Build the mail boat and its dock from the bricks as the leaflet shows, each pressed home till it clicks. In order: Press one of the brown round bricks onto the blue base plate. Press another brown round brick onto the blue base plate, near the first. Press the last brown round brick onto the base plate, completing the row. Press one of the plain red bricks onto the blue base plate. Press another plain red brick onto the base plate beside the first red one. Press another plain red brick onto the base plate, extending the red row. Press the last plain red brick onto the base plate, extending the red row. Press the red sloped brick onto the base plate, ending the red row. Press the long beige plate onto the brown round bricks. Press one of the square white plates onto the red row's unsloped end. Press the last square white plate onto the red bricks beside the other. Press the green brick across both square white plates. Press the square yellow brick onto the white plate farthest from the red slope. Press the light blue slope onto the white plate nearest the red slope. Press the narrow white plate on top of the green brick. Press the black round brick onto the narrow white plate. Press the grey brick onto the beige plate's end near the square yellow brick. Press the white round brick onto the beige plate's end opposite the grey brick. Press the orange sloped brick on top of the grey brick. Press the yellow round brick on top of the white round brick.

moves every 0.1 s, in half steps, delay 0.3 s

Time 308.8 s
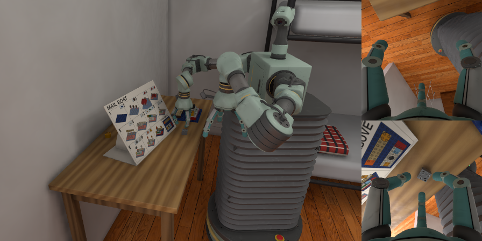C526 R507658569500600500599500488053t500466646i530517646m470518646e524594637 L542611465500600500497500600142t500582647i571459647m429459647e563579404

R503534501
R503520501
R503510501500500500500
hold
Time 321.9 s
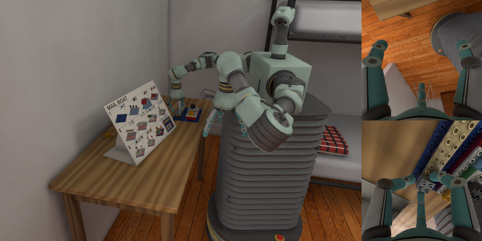C526 R499663618505600499598495478042t500474645i527513646m472514646e548594665 L542611465500600500497500600142t500582647i571459647m429459647e563579404

R500488500m500501500
R500490500
hold
hold
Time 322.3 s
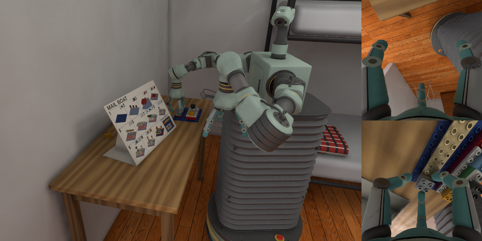C526 R499662618505600499598495478049t500468647i529517647m472516646e548594665 L542611465500600500497500600142t500582647i571459647m429459647e563579404

hold
R503474501
R504448500
R511412498
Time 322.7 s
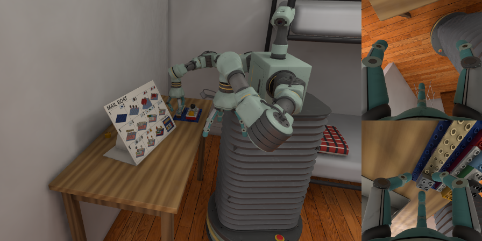C526 R498661618505600499597495478049t500468647i528517647m472516646e548593665 L542611465500600500497500600142t500582647i571459647m429459647e563579404

R517384494
R531360493
R545342489
R557334487
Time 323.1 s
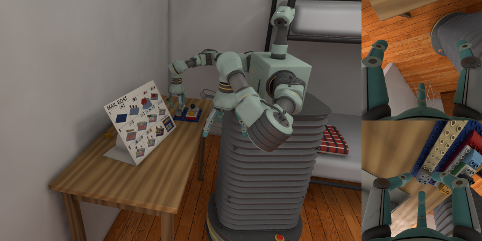C526 R499653618505600499597495478049t500468647i528517647m472516646e548590666 L542611465500600500497500600142t500582647i571459647m429459647e563579404

R565334484
R570340484
R568348485
R562362486
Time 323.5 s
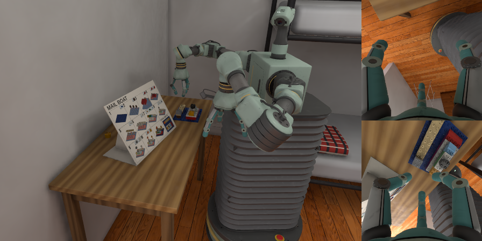C526 R505629616504600499598496478049t500468647i528517647m472516646e551578668 L542611465500600500497500600142t500582647i571459647m429459647e563579404

R556376488
R549398489e523420491
R543418490e530418491
R534452491e527436495
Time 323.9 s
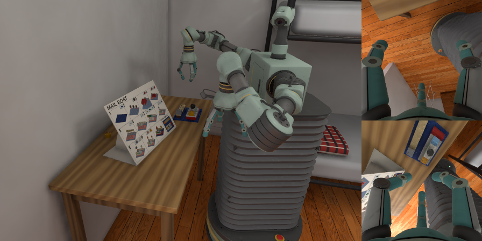C526 R515606614504600499598496478049t500468647i528517647m472516646e555564669 L542611465500600500497500600142t500582647i571459647m429459647e563579404

R525482495e517464497
hold
R507504500
hold
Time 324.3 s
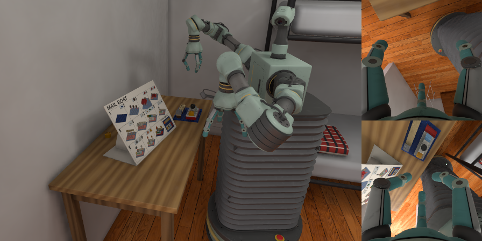C526 R522594613504600500598496478049t500468647i528517647m472516646e559552668 L542611465500600500497500600142t500582647i571459647m429459647e563579404

hold
hold
hold
B501500507
B504500520
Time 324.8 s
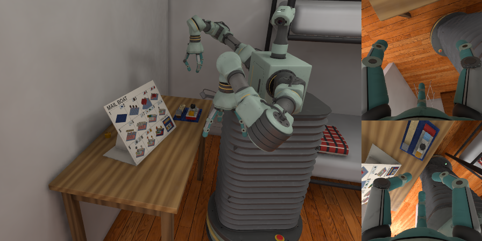C526 R523595612505600499597495478049t500468647i528517647m472516646e561550668 L542611465500600500497500600142t500582647i571459647m429459647e563579404

B507501537
B509501551
B511501562
B513501570
B514502576
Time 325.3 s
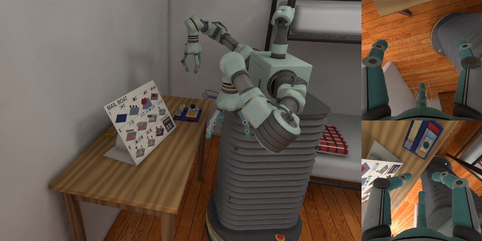C526 R518595608504600499598496483049t500468647i528517647m472516646e553550665 L545610462500600500492500600142t500582647i571459647m429459647e568579402

B515502579
B514502578
B513502573
B512501564
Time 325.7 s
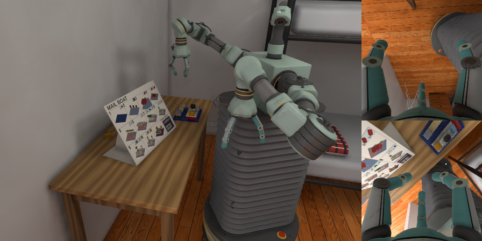C526 R502595587505600501600495502049t500468647i528517647m472516646e525550651 L555611449500600500473500596142t500582647i571459647m429459647e590579395

B510501553
B507501540
B504501525
hold
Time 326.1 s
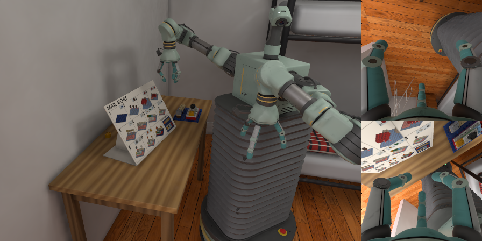C526 R489595562505600502597495522049t500468647i528517647m472516646e499550629 L570611438500600500454500589142t500582647i571459647m429459647e615579391

hold
hold
hold
hold
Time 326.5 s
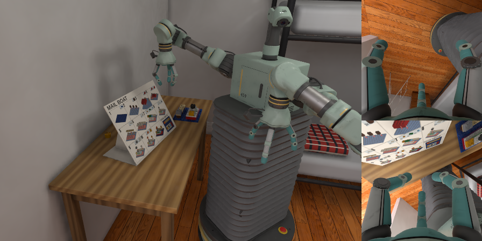C526 R486595551504600502595495530049t500468647i528517647m472516646e491550619 L576611434500600500447500585142t500582647i571459647m429459647e625579392

hold
hold
hold
R496480508500502500500t500501500i499499500m500499500e510480502
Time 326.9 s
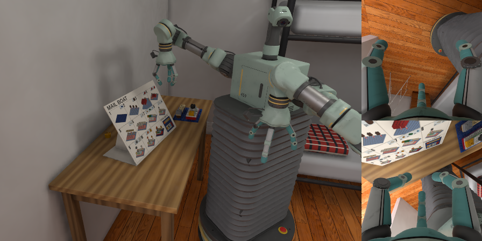C526 R486595552504600502595495530049t500468647i528517647m472516646e491550619 L576611434500600500447500585142t500582647i571459647m429459647e624579392

R484462518500504500500t500505499i494496498m505497499e528452510
R461452543500510500500t500501500i498499500m501499500e544442525
R437456567500516502500t500504499i496497499m504498499e551450537
R412470596500524502500t500499501i502501501m499501501e541484547
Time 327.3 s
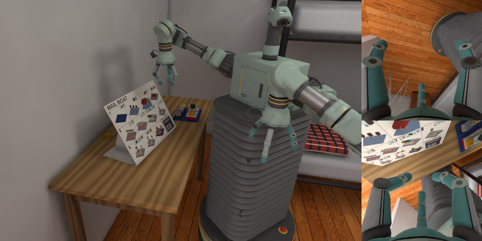C526 R485594552504600502595495529048t500468647i528516647m472516646e491550619 L576611434500600500447500585142t500582647i571459647m429459647e624579392

R394482614500528502500e529512547
R384492624500530502500
R380498626502530502500t500499500
R380500628502530504500
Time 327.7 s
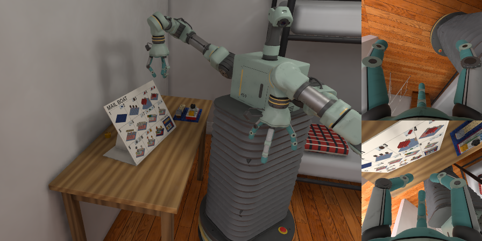C526 R475587562504600501598496521043t500471647i525514646m475515646e498542625 L576611434500600500447500585142t500582647i571459647m429459647e624579392

R382502628502532504500
R390512634502534504500
R402526638502534502500
R426550641502534502500
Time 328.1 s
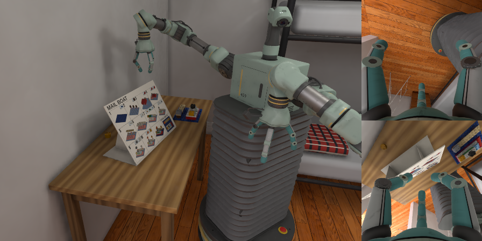C526 R456587582504600500600496505045t500469647i527515647m474515647e500547631 L576611434500600500447500585142t500582647i571459647m429459647e624579392

R452572643502534504500
R480594638502534504500
R500608634502534504500
R512616630502532502500
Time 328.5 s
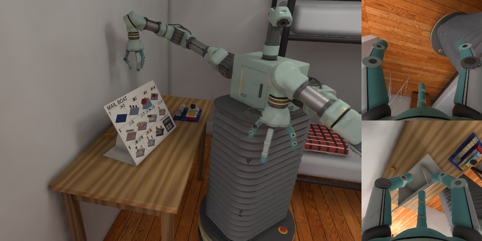C526 R441592603503600500599497487045t500469647i527515647m474515647e499553633 L576611434500600500447500585142t500582647i571459647m429459647e624579392

R518618628502532502500
R520616626502530502500
R520616626500532502500
R520616626500530502500
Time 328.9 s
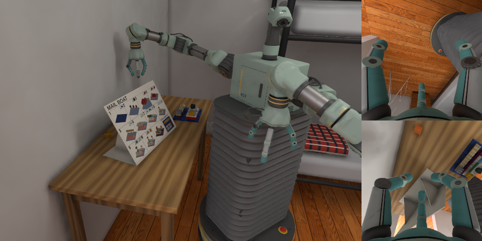C526 R440609624502600500595498469045t500469647i527515647m474515647e504566642 L576610435500600500447500585142t500582647i571459647m429459647e624579392

R520616626500530502500
R518612622502530504500
R518606614502528504500
R516598600502524504500
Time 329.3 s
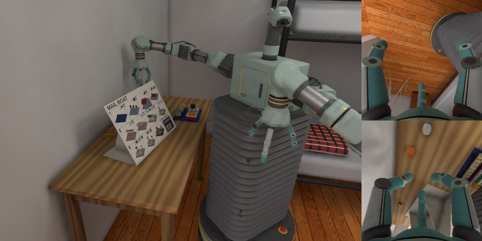C526 R443628644502600499588498453045t500469647i527515647m474515647e510578649 L576611434500600500447500585142t500582647i571459647m429459647e624579392

R514588586500520502500
R511578566500516502500
R507566550500512502500
R507552532502508502500
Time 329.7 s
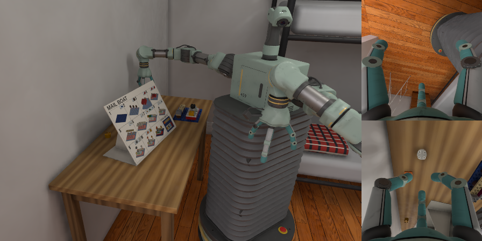C526 R445645661501600499581499441045t500469647i527515647m474515647e514583651 L576610435500600500447500585142t500582647i571459647m429459647e624579392

R504538518
R504522508
R502510502
hold
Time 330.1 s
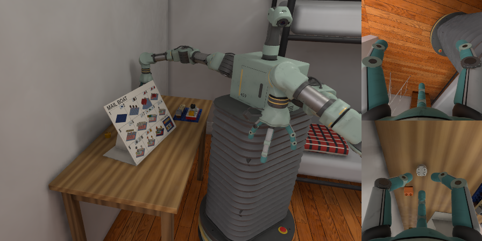C526 R446656669500600499576499436045t500469647i527515647m474515647e512583650 L576611434500600500447500585142t500582647i571459647m429459647e624579392

hold
hold
hold
hold
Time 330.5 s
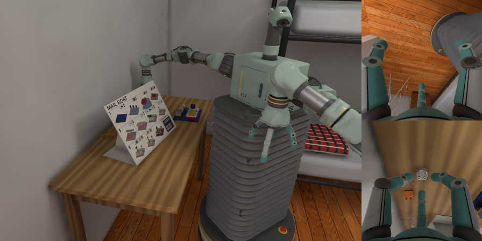C526 R446659670500600500576500435045t500469647i527515647m474515647e511583649 L576611434500600500447500585142t500582647i571459647m429459647e624579392

R504496498
R504494496
hold
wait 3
R504514500
